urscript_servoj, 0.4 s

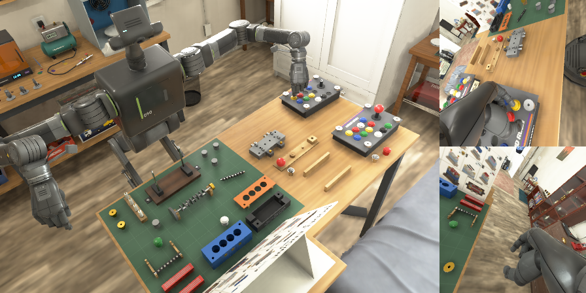R joints 112 101 -76 124 80 -86 40, 369 -461 993, 0 0 -100, 95 -30 0, 19, tips 14 23 124, 15 71 126, 6 43 74, -10 41 66, -22 39 60. L joints 110 104 -95 96 107 -82 -53, 320 556 875, -15 16 -98, -69 69 22, 18, tips 15 -22 124, 15 -68 125, 6 -43 74, -10 -40 66, -21 -39 59. Torso joints 193. Base. Camera 1076 -389 1735, -59 40 -70, 64 77 -10
servoj([1.9634, 1.7548, -1.3282, 2.1723, 1.3896, -1.4978, 0.6899]) # right
rq_move(205) # right
set_thumb([0.014, 0.023, 0.124]) # right
set_index([0.015, 0.071, 0.126]) # right
set_middle([0.006, 0.043, 0.074]) # right
set_ring([-0.010, 0.041, 0.066]) # right
set_little([-0.022, 0.039, 0.060]) # right
servoj([1.9270, 1.8129, -1.6545, 1.6716, 1.8664, -1.4308, -0.9277]) # left
rq_move(207) # left
set_thumb([0.015, -0.022, 0.124]) # left
set_index([0.015, -0.068, 0.125]) # left
set_middle([0.006, -0.043, 0.074]) # left
set_ring([-0.010, -0.040, 0.066]) # left
set_little([-0.021, -0.039, 0.059]) # left
set_torso([0.193])
set_base([0.000, 0.000, 0.0000])

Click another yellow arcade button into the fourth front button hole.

servoj([1.9626, 1.7553, -1.3295, 2.1723, 1.3889, -1.4962, 0.6898]) # right
set_thumb([0.015, 0.024, 0.124]) # right
set_index([0.015, 0.070, 0.126]) # right
set_ring([-0.010, 0.040, 0.065]) # right
set_little([-0.021, 0.040, 0.059]) # right
servoj([1.9583, 1.7915, -1.6481, 1.7445, 1.8576, -1.4413, -0.8230]) # left
rq_move(190) # left
set_thumb([0.015, -0.022, 0.125]) # left
set_index([0.015, -0.077, 0.126]) # left
set_middle([0.006, -0.043, 0.075]) # left
set_base([0.000, 0.000, 0.0002])
